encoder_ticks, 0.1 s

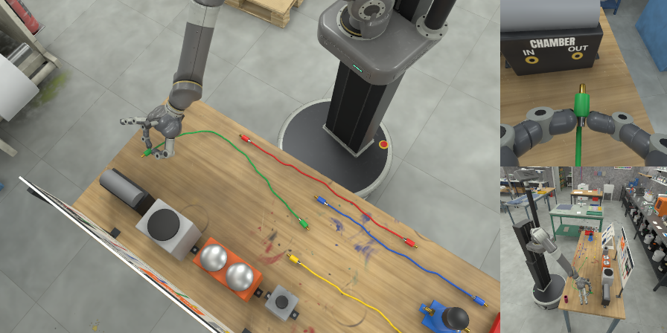R joints 42 60 24 98 2 -19 60, 759 -237 95, 70 -8 -71, -2 -100 9, 10, tips 0 -20 158, 30 126 155, 0 13 161, -30 125 156. Torso joints 942. Base. Camera 823 460 1297, -21 -32 -92, -75 66 -7
2525,2729,2320,3166,2073,1832,2727,10,0,-20,158,30,126,155,0,13,161,-30,125,156,942,0,0,2048

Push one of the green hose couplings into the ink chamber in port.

2479,2769,2317,3108,2049,1884,2697,0,0,-15,156,30,126,155,0,4,156,-30,125,156,942,0,0,2048
